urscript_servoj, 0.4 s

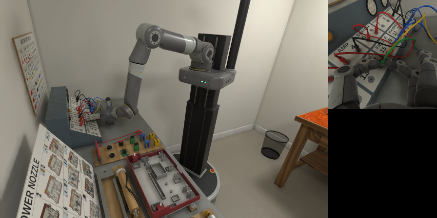R joints 15 72 -6 100 78 -66 124, 573 -406 74, 25 -87 -42, -94 -11 -32, 14, tips 0 -19 157, 30 97 175, 0 18 161, -30 98 175. Torso joints 922. Base. Camera 1078 495 609, -73 -54 -43, -62 79 6
servoj([0.2545, 1.2531, -0.1073, 1.7525, 1.3648, -1.1508, 2.1714])
rq_move(232)
set_thumb([0.000, -0.019, 0.157])
set_index([0.030, 0.097, 0.175])
set_middle([0.000, 0.018, 0.161])
set_ring([-0.030, 0.098, 0.175])
set_torso([0.922])
set_base([0.000, 0.000, 0.0000])

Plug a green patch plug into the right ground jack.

servoj([0.4128, 1.0955, -0.0517, 1.8646, 1.0212, -0.8468, 2.1175])
rq_move(230)
set_thumb([0.000, -0.020, 0.158])
set_index([0.030, 0.122, 0.159])
set_middle([0.000, 0.018, 0.160])
set_ring([-0.030, 0.123, 0.159])
set_base([0.000, 0.000, 0.0004])
